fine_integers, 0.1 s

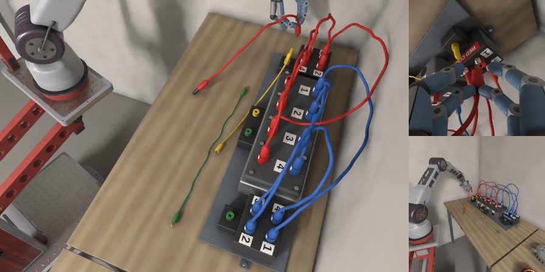R 869 -504 177, 0 -58 -82, 90 -36 25, 33, tips 18 -24 146, 18 24 147, -18 10 144, -18 -10 144. Base. Camera 30 -827 852, 41 34 -85, 64 -77 1
86926,-50361,17708,21933,13673,-4377,3286,1842,-2444,14646,1843,2441,14682,-1842,971,14429,-1842,-984,14436,0,0,0

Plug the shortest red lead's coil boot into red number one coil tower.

87627,-53792,17365,21798,15517,-5315,3257,1842,-2404,14638,1842,2485,14670,-1842,-889,13445,-1842,890,13449,-11,-3,1
